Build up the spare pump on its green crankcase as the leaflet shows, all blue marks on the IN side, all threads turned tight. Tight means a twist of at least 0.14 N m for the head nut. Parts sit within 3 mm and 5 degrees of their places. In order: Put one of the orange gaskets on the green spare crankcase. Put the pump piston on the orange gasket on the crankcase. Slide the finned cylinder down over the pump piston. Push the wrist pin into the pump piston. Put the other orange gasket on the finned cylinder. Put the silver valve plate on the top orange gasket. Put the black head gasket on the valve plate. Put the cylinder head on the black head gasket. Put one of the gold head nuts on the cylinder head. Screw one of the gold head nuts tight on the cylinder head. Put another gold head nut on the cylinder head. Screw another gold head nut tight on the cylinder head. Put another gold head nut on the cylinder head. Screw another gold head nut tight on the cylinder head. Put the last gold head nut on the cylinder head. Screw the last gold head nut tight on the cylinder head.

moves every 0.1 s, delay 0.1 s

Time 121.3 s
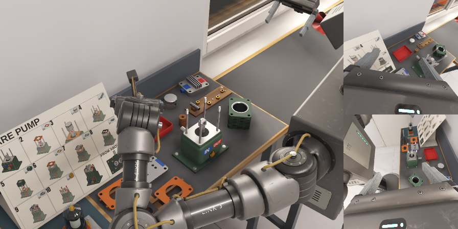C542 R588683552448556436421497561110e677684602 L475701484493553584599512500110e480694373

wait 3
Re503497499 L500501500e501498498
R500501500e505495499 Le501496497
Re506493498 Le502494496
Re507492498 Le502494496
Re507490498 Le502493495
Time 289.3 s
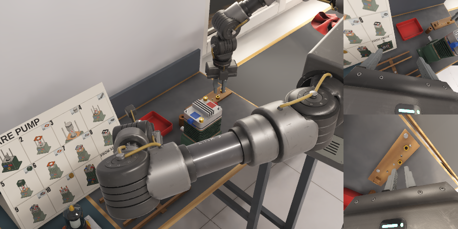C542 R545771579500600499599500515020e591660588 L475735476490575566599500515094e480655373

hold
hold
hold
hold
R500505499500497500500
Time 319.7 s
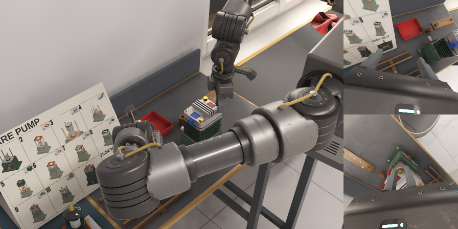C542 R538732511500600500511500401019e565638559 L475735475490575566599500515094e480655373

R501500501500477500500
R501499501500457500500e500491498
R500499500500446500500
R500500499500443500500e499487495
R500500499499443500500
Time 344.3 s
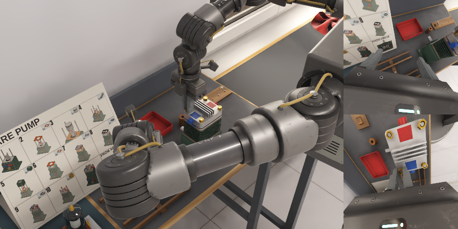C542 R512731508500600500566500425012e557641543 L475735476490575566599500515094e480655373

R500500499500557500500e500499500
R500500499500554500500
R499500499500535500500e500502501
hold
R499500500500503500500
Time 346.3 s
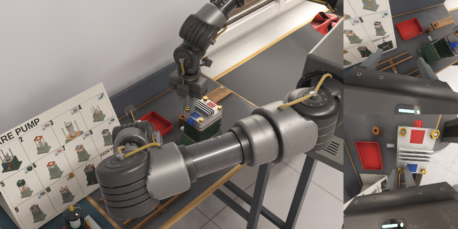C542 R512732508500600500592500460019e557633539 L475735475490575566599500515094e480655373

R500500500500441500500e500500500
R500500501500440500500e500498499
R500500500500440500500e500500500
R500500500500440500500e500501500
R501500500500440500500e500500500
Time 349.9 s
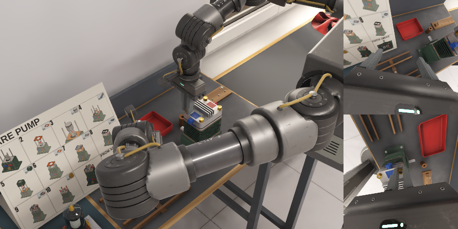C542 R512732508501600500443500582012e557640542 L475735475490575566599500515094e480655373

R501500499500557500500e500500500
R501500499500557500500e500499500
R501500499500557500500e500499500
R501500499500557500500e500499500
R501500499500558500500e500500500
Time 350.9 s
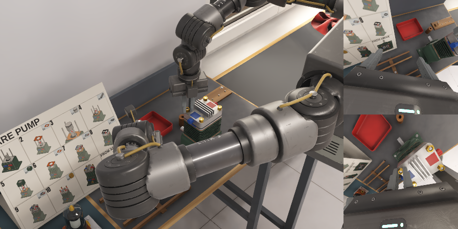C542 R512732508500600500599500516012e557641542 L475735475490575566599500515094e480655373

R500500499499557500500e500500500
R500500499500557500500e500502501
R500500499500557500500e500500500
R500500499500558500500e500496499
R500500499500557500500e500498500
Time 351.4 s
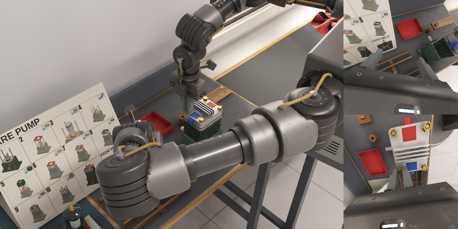C542 R512732508500600500567500425012e557641542 L475735476490575566599500515094e480655373

R500500499500557500500e500502501
R500500499500557500500
R500500499500546500500e500507502
R500500499499525500500
hold
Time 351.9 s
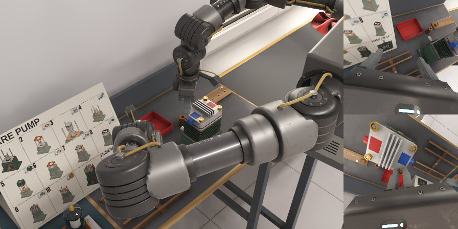C542 R512732508500600500484501401012e557643542 L475735476490575566599500515094e480655373

hold
hold
R500500499500499500510
R500500499500499500507
hold
hold
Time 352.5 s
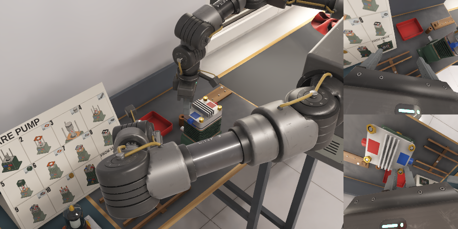C542 R512732508500600500481500402021e557643542 L475735475490575566599500515094e480655373

R500499501500488501500
R501499501500466501500
R501500501500448500500
R501500500500441500500e499485493
R500500500500440500500
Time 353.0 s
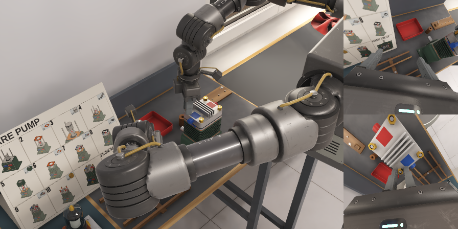C542 R512732508500600500521500402019e557640542 L475735475490575566599500515094e480655373

R500499500500440500500
R500500501500441500500e500483492
R500499501500440500500e500487494
R501500500500439500500e500494497
R501500499500440500500e500500500
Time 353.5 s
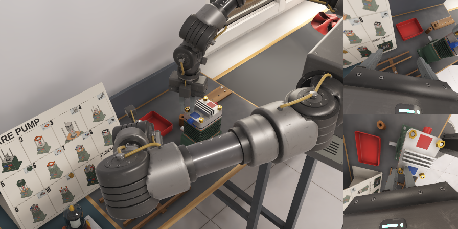C542 R512732508500600500598500480019e557632539 L475735475490575566599500515094e480655373

R500500500500440500500e500501500
R500500501500440500500e500502501
R500500501500440500500
R501500500500440500500e500499500
R500499500500441500500e500501501
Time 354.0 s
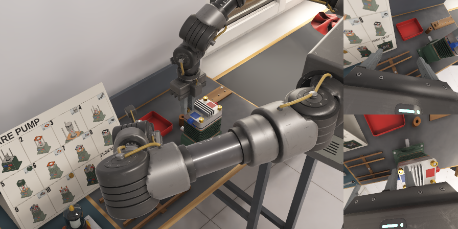C542 R512732508500600500574500568019e557632539 L475735475490575566599500515094e480655373

R500500500500440500500e500504502
R500500500500440500500e500501500
R500500500500440500500e501500502
R500499500500440500500e500500500
R501500500500440500500
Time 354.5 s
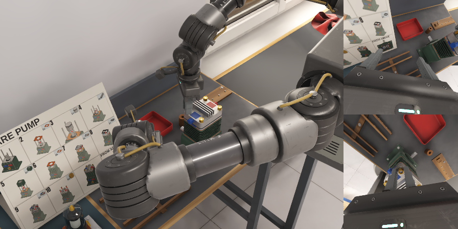C542 R512732508500600500479500598019e557633539 L475735475490575566599500515094e480655373

R501500500500440500500e500498499
R500500500500440500500e500503502
R500500500499440500500e500504503
R500500501500440500500e500501501
R500500500500447500500e500500500
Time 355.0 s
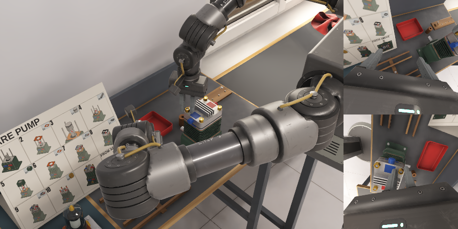C542 R512732508500600500402500520019e557633539 L475735475490575566599500515094e480655373

R500500499500457500500
R500500499500472500500
R501499500500487500500
hold
hold
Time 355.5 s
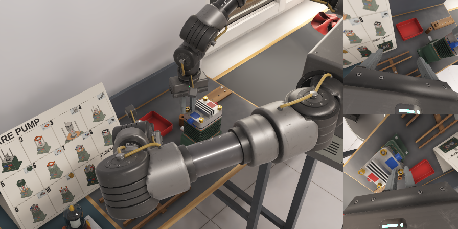C542 R512732508500600500406500467019e557631538 L475735475490575566599500515094e480655373

R500500501500500500490
hold
hold
hold
R500500500500513500500
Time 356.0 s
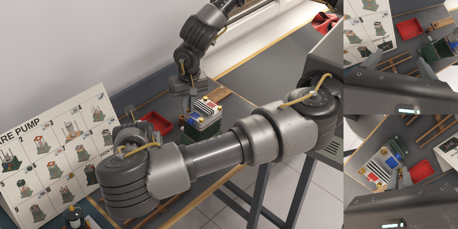C542 R512732508500600500406500467012e557631538 L475735475490575566599500515094e480655373

R500500500500534500500
R500500500500550500500
R500500500500557500500
R500500500500557500500
R501500500500558500500
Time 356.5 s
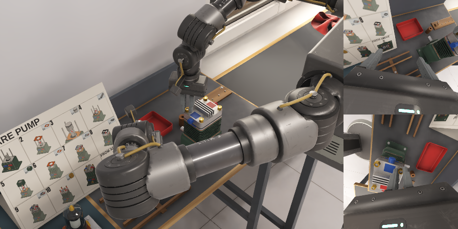C542 R512732508500600500406500535012e557636540 L475735475490575566599500515094e480655373

R501500500500558500500e501510506
R501500500500558500500
R501500500500557500500e500502501
R501500500500557500500e500499500
R501500499500558500500e500499500
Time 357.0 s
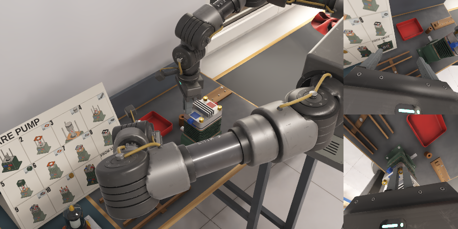C542 R512732508500600500480500598012e557641542 L475735475490575566599500515094e480655373

R501500499500557500500e500501500
R501500499500557500500e500501500
R501500499500558500500e500498499
R501500499500558500500e500501500
R501500499500557500500e500501500
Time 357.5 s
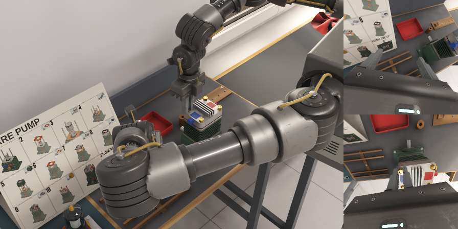C542 R512732508500600500565500576012e557641542 L475735476490575566599500515094e480655373

R501500499500557500500e500500500
R501500499500557500500e500501500
R501500499500557500500e500500500
R500500499500558500500e500499500
R500500499500558500500e500502501
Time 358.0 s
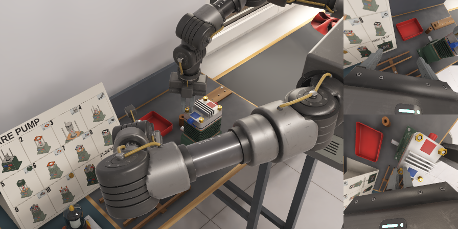C542 R512732508500600500597500477012e557641543 L475735476490575566599500515094e480655373

R500500499500558500500e500499500
R500500499500558500500e500502501
R500500499500557500500e500499500
R500500499500558500500e500499500
R500500499500557500500e500501501
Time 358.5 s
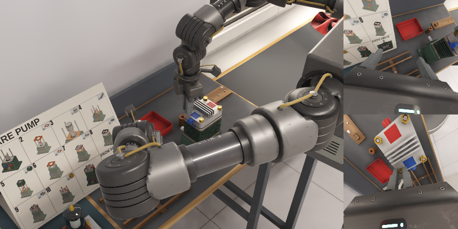C542 R512732508500600500532500405012e557641542 L475735476490575566599500515094e480655373

R500500499500545500500
R500500499499525500500
hold
hold
hold
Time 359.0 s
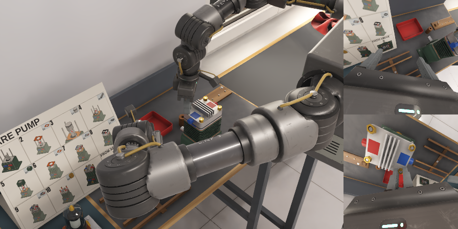C542 R512732508500600500481500402012e557643543 L475735475490575566599500515094e480655373

R500500500500500500510
R500500500500500500507
hold
hold
R500500500500488500500
R500500500500467500500e500489498
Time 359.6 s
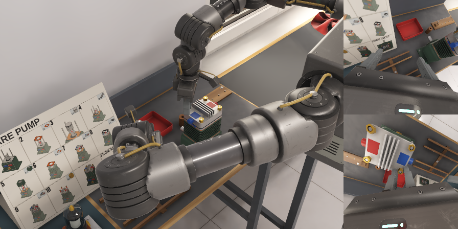C542 R512732508500600500481500402019e557643543 L475735475490575566599500515094e480655373

R501499500500450500500
R501499500500444500500
R500500500500443500500e500484494
R500500500500443500500
R500500500500443500500
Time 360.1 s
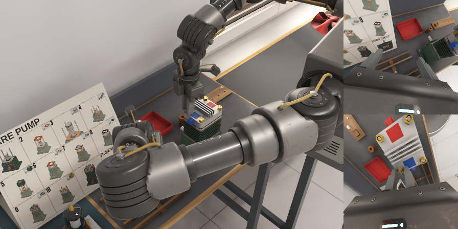C542 R512732508500600500556500417019e557636540 L475735475490575566599500515094e480655373

R500499500500444500500e500492496
R501499501500444500500e501497501
R501500501499443500500e501500503
R500500501500443500500e500501501
R500500500500443500500e500501500
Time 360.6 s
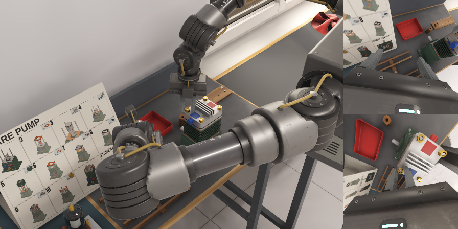C542 R512732508500600500600500502019e557633539 L475735475490575566599500515094e480655373

R500500499500443500500e500501500
R500500499500443500500e500500500
R500500500500444500500e500500500
R500500500500444500500e500500500
R500500500500443500500e501498501
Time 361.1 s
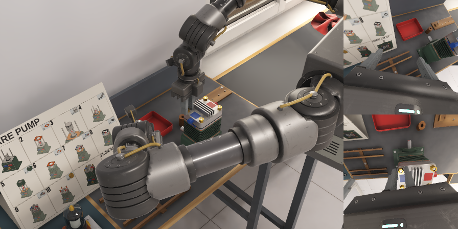C542 R512732508500600500553500585019e557633539 L475735475490575566599500515094e480655373

R500500500500443500500e500500500
R501500500500443500500e500500500
R500500500500443500500e500500500
R500499501500449500500e500501501
R500500501500459500500
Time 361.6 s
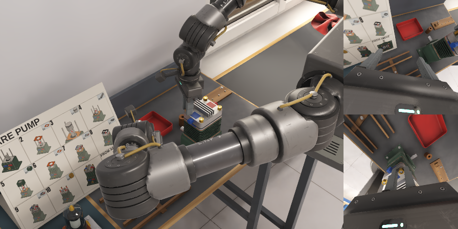C542 R512732508500600500467500594019e557633539 L475735475490575566599500515094e480655373

R501500500499473500500
R501500500500487500500
hold
hold
R500500500500500500488
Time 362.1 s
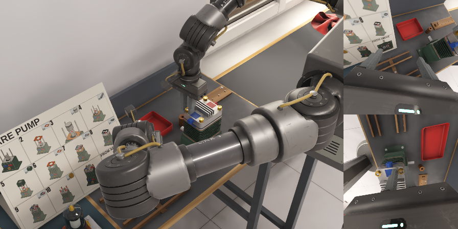C542 R512732508500600500424500565019e557632538 L475735475490575566599500515094e480655373

hold
hold
hold
R501500499499513500500
R500500499499534500500
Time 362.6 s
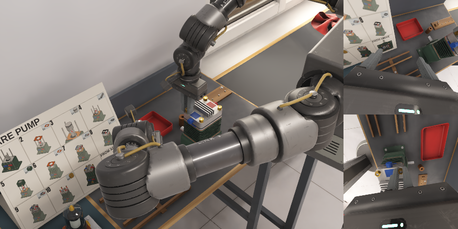C542 R512732508500600500424500565012e557632538 L475735475490575566599500515094e480655373

R500500499500551500500
R500500499500557500500
R501500499500558500500
R501500499500559500500
R501500499500558500500e501508505
